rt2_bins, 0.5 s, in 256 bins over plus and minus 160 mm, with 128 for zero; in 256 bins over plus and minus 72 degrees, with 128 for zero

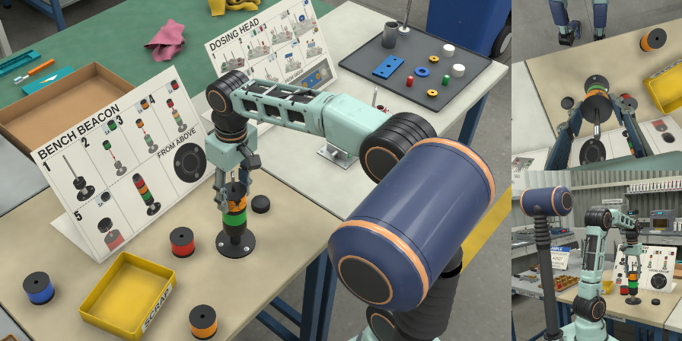R 448 127 166, 0 0 -100, -31 95 0, 55. Base. Camera -315 522 1100, 61 -36 -71, -51 -86 0

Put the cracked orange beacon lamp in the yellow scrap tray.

0 128 128 162 128 128 128 174 128 128 128
